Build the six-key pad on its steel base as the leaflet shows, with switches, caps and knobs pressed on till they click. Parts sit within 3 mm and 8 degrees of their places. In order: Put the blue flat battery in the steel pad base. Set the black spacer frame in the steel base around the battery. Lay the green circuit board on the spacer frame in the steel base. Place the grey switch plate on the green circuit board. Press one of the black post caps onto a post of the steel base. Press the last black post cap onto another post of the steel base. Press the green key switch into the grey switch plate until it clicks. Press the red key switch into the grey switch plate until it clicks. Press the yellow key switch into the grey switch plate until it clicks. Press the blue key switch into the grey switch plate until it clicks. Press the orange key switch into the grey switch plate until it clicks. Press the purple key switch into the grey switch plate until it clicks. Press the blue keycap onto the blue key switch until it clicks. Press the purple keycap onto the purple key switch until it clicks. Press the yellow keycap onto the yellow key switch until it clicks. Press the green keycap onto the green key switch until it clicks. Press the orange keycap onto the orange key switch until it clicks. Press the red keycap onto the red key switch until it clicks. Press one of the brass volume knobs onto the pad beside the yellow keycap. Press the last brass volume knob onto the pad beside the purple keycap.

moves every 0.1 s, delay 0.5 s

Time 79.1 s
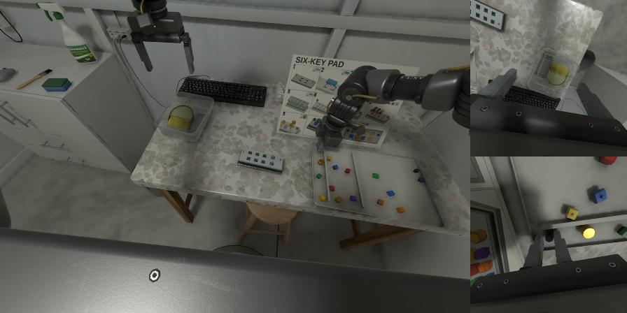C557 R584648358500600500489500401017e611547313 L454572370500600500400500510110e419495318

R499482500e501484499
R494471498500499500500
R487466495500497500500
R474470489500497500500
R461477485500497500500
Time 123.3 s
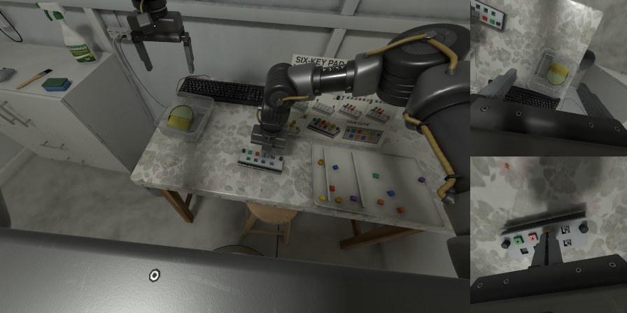C557 R527639344500600500597500475007e577543324 L454571370500600500400500510110e419495318

R508477499500499500500
R518488497500497500500
R530494496500495500500
R541498495500493500500e538490490
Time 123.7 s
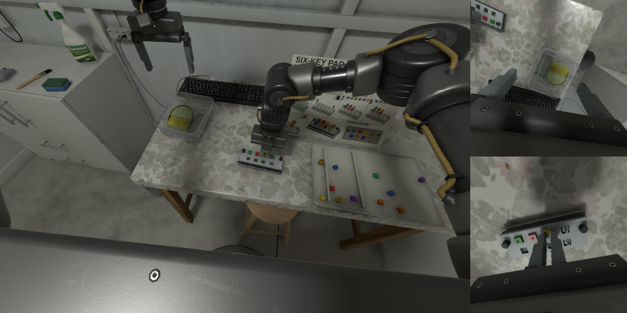C557 R527639344500600500597500475009e577542324 L454571370500600500400500510110e419495318

R549499493500492500500
R552499492500492500500
R553500492500492500500
R554500493500491500500
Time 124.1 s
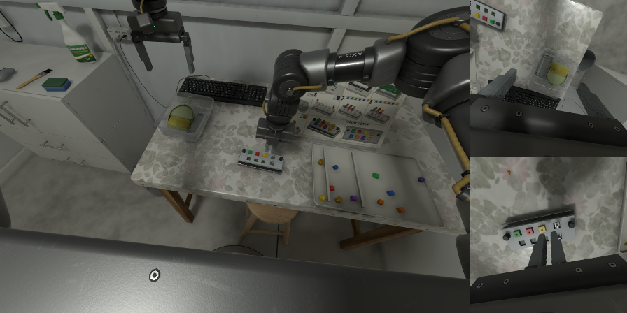C556 R532631344500600500598500478009e581537323 L454571370500600500400500510110e419495318

R553500493500491500500
R554500492500491500500e540494475
R552501492499491500500e536496475
R552502493500491500500e534498474
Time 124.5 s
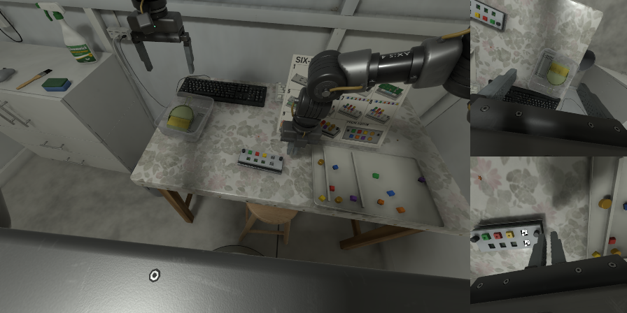C556 R552631341500600500599500489009e598534318 L454571370500600500400500510110e419495318

R547507493500492500500e529504477
R540512494500493499500
R527516496500495499500
R514516498500497500500
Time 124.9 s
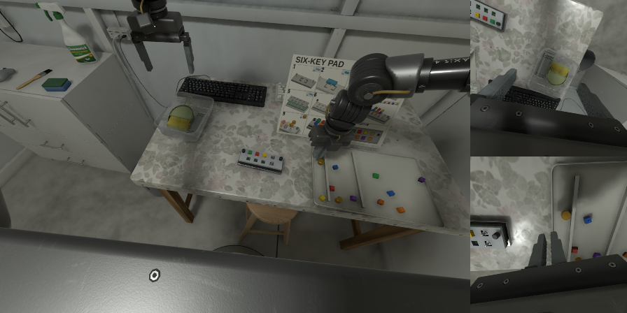C557 R574631338500600500600500502009e616533308 L454572370500600500400500510110e419495318

R504510500500498500500
hold
hold
hold
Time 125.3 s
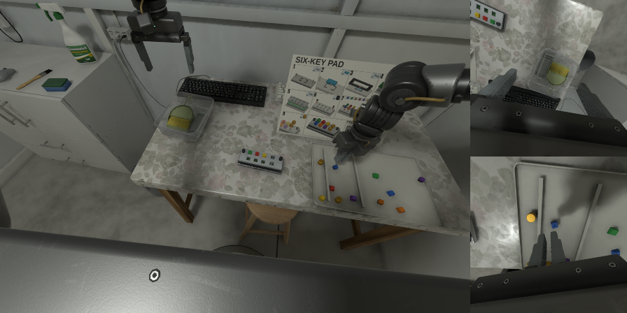C556 R592634336500600500599500513009e628534299 L454571370500600500400500510110e418495318

R500505500500502500500
R499511500500503500500
R499515499
R500514500
